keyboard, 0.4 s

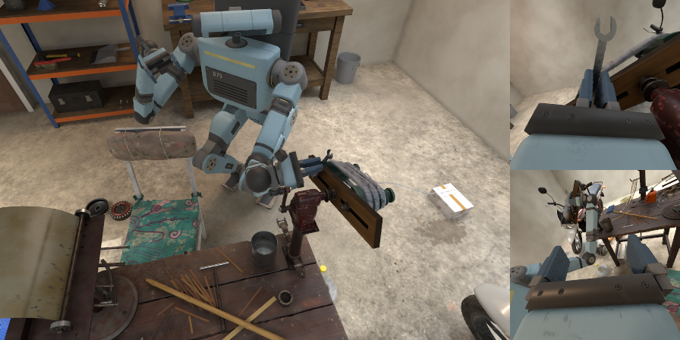R -333 559 1035, 53 7 -84, -82 27 -50, 94. L 180 606 593, 96 -24 12, 21 39 -90, 11. Camera 1731, 0 73 69, 100 0 0

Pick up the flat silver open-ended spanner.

L> a1 f12 w3 k1 x11
